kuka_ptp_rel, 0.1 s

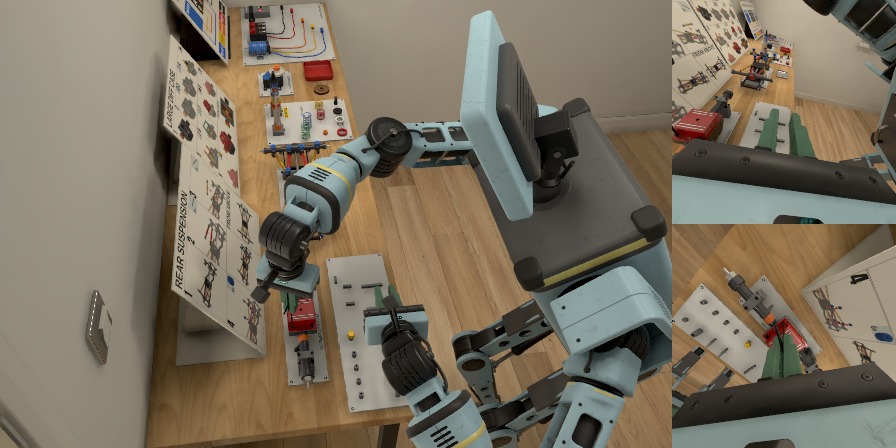R joints 137 -7 -104 47 -68 89 166, 605 39 151, 0 0 -100, 91 -42 0, 2. L joints 79 51 -45 126 -68 47 -36, 419 57 188, 1 -96 -28, -100 -1 -1, 16. Torso joints 348. Base. Camera 604 755 1147, -8 -68 -73, -99 12 0

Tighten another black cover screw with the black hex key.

R: GRIP(0.0)
